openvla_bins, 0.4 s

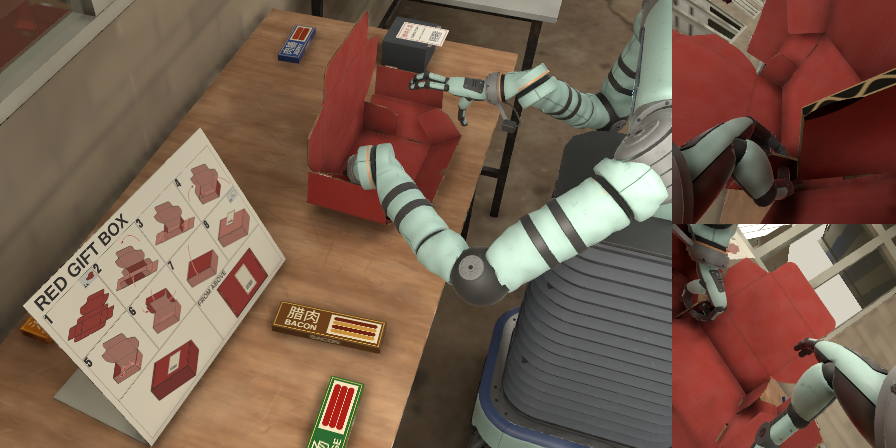R 204 -240 1499, -55 36 75, -80 -49 -35, 81, tips 13 -31 89, 18 110 89, 4 110 91. L 29 -68 1468, -25 61 75, 11 79 -61, 0, tips 6 -27 90, 17 -37 87, 6 -42 54. Base. Camera 1033, 0 -70 -72

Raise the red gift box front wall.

144 143 150 121 136 156 255 128 128 128 128 128 128 128 128 128 128 128 128 128 128 128 0 128 128 128 128 128 128 128 128 128 128 128 128
